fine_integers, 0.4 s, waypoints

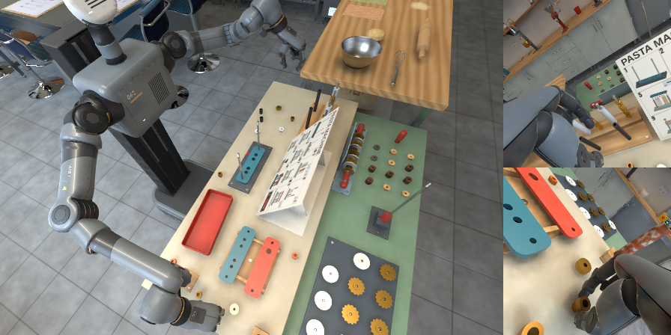R 656 -518 19, 3 -12 -99, 96 27 -1, 5, tips 17 32 123, 25 64 125, 6 44 68, -13 42 60. L 561 338 328, 0 0 -100, -97 -26 0, 20, tips 17 -21 123, 26 -71 125, 6 -44 75, -13 -40 67. Base. Camera 799 -430 857, -27 46 -85, 89 44 -5
65603,-51815,1943,18395,24259,-1196,548,1701,3173,12325,2501,6355,12467,560,4388,6764,-1337,4157,5986,56123,33761,32753,24898,-19124,68,1950,1726,-2131,12345,2568,-7069,12476,560,-4393,7493,-1305,-3979,6709,0,0,0

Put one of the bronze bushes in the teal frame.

65521,-50843,4044,18396,24259,-1197,0,1804,3585,12237,2495,5995,12371,560,4389,6781,-1326,4145,5943,56122,33767,32751,24897,-19124,69,1917,1716,-2130,12343,2554,-7109,12455,560,-4422,7490,-1300,-3978,6649,0,0,0
